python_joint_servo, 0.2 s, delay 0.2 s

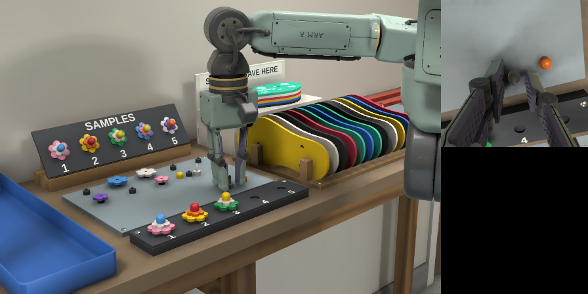R joints 61 100 -78 120 -75 95 -104, 631 5 22, 0 0 -100, -25 -97 0, 24. Torso joints 543. Base. Camera -98 581 357, 76 -58 -29, -61 -79 -3
arm.servo_j([1.064, 1.753, -1.356, 2.099, -1.307, 1.658, -1.822])
arm.gripper.move(0.024)
torso.move(0.543)
base.move(0.000, 0.000, 0.000)

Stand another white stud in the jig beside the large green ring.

arm.servo_j([1.064, 1.752, -1.357, 2.100, -1.309, 1.657, -1.822])
arm.gripper.move(0.009)
